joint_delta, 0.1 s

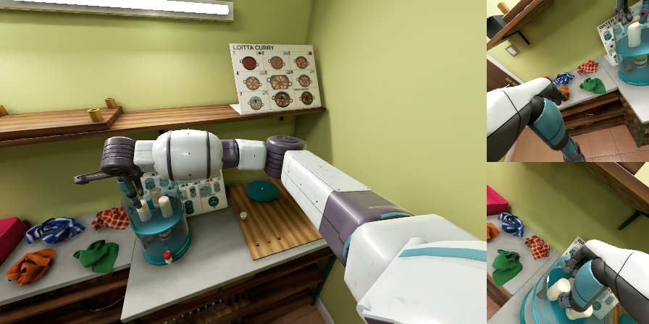R joints 89 29 -81 101 46 -86 74, 737 9 315, 0 0 -100, 100 -7 0, 44, tips 22 25 153, 34 90 155, 9 90 154. L joints 22 64 -8 129 49 -81 38, 550 372 286, 0 0 -100, -100 0 0, 119, tips 21 13 152, 30 -130 154, 6 -130 154. Torso joints 558. Base. Head -33 31. Camera 118 -49 762, 72 -47 -52, -55 -84 0

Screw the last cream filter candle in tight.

R495531508503543599346485t500509500i500492500m500491500 L501499499500499499500500 B500500500
